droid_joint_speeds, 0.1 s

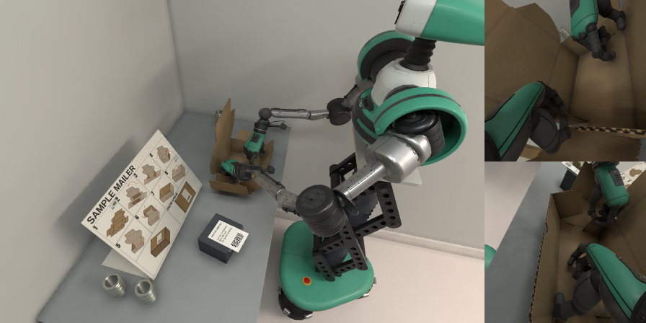R joints 13 13 -18 85 49 -76 -54, 425 -88 13, -10 3 -99, 35 94 0, 36, tips 15 12 111, 15 82 113, 6 44 74, -10 40 66, -22 39 60. L joints 56 42 -90 89 40 -19 10, 516 75 48, 33 -2 -95, -52 83 -20, 0, tips 14 -37 105, 19 -52 109, 7 -45 63, -10 -43 56, -22 -41 51. Torso joints 410. Base. Camera 317 809 878, 14 -71 -69, -98 -21 2

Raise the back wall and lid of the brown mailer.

[-0.06, -0.01, -0.03, 0.10, -0.08, 0.01, 0.12, 0.62, 0.000, 0.000, 0.000, 0.000, 0.000, 0.000, 0.000, 0.000, 0.000, 0.000, 0.000, 0.000, 0.000, 0.000, 0.000, -0.01, 0.01, -0.01, -0.02, 0.00, 0.03, -0.01, 1.00, 0.000, 0.000, 0.000, 0.000, 0.000, 0.000, 0.000, 0.000, 0.000, 0.000, 0.000, 0.000, 0.000, 0.000, 0.000, 0.000, 0.000, 0.000, 0.00]
